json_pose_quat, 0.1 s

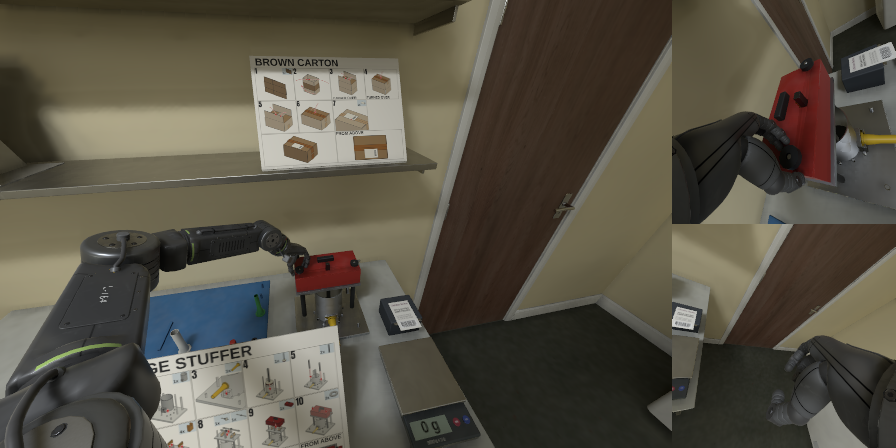R 493 -269 509, 0 0 -100, 100 0 0, 17, tips 14 19 90, 14 60 91, 5 37 63, -9 34 55, -18 33 50. L 570 443 255, -3 1 -100, -99 15 3, 40, tips 15 -14 104, 20 -67 105, 6 -66 105, -8 -33 53, -18 -33 47. Base. Head 30 31. Camera 131 46 785, 74 43 -52, 50 -87 0
{"right": {"position": [0.493, -0.269, 0.509], "rotation": [0.000, -0.706, -0.708, 0.000], "gripper": 0.017, "thumb": [0.014, 0.019, 0.090], "index": [0.014, 0.060, 0.091], "middle": [0.005, 0.037, 0.063], "ring": [-0.009, 0.034, 0.055], "little": [-0.018, 0.033, 0.050]}, "left": {"position": [0.570, 0.443, 0.255], "rotation": [0.007, 0.650, -0.760, -0.013], "gripper": 0.040, "thumb": [0.015, -0.014, 0.104], "index": [0.020, -0.067, 0.105], "middle": [0.006, -0.066, 0.105], "ring": [-0.008, -0.033, 0.053], "little": [-0.018, -0.033, 0.047]}, "base": [0.000, 0.000, 0.000], "head": [0.522, 0.548]}

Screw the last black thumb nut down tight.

{"right": {"gripper": 0.016, "ring": [-0.009, 0.034, 0.056], "little": [-0.018, 0.033, 0.051]}, "left": {"position": [0.572, 0.440, 0.256], "rotation": [0.004, 0.822, -0.569, -0.004], "gripper": 0.042, "thumb": [0.013, -0.012, 0.105], "middle": [0.006, -0.067, 0.105], "ring": [-0.008, -0.033, 0.054], "little": [-0.018, -0.033, 0.048]}, "head": [0.520, 0.549]}
